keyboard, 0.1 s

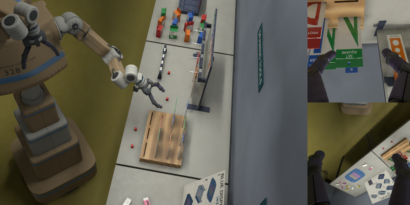R -391 1137 991, 5 100 -8, 84 0 54, 126, tips 0 -74 146, 0 74 147. L 147 1522 1097, 70 71 -10, 15 -1 99, 89, tips 0 53 146, 0 -52 147. Base. Camera 1729, 6 82 57, 100 -7 0

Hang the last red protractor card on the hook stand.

L> a7 f8 s21
